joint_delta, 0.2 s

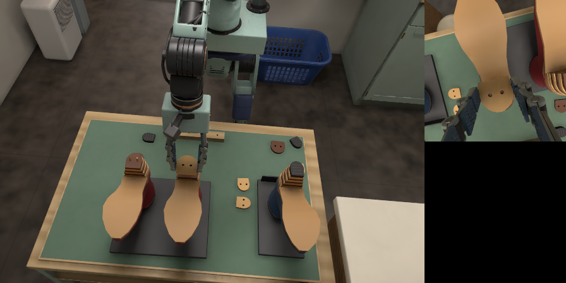R joints 12 35 10 80 -6 55 -3, 647 -52 271, 19 0 -98, 3 -100 0, 51. Torso joints 413. Base. Camera 1050 5 932, -58 0 -82, -7 100 5

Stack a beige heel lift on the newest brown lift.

R505481501538502481498489 B500500500
